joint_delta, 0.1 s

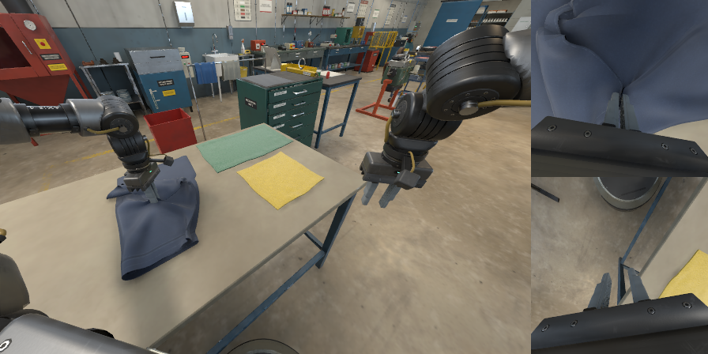R joints 131 24 -115 112 -70 32 -4, 476 -182 972, 0 0 -100, 1 100 0, 30. L joints 124 56 -135 98 -76 21 53, 466 480 844, -10 -3 -99, -95 -28 10, 5. Torso joints 587. Base. Head 12 40. Camera 133 18 1293, 75 16 -64, 21 -98 0

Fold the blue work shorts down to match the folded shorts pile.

L500501500501500499501512 B500500500 E501500
